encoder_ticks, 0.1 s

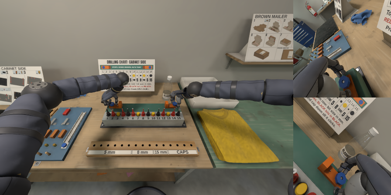R joints 106 44 -124 100 65 -41 58, 607 -197 105, 0 -1 -100, 97 23 -1, 38, tips 15 20 124, 24 73 126, 6 74 125, -10 40 66, -21 39 59. L joints 92 23 -106 71 74 -106 141, 611 233 108, 1 0 -100, 8 -100 0, 38, tips 15 -20 125, 23 -73 125, 6 -73 125, -10 -40 66, -21 -39 60. Torso joints 663. Base. Camera 134 -1 582, 75 0 -66, -1 -100 0
3257,2545,641,3181,2786,1578,2707,38,15,20,124,24,73,126,6,74,125,-10,40,66,-21,39,59,3099,2308,846,2852,2891,845,3652,38,15,-20,125,23,-73,125,6,-73,125,-10,-40,66,-21,-39,60,663,0,0,2048

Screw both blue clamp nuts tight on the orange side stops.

3267,2558,617,3133,2992,1691,2365,38,15,20,124,24,73,126,6,73,126,-10,40,66,-21,39,59,3109,2255,802,2735,3004,819,3752,38,15,-20,125,23,-73,125,6,-73,125,-10,-41,66,-21,-39,60,663,0,0,2048
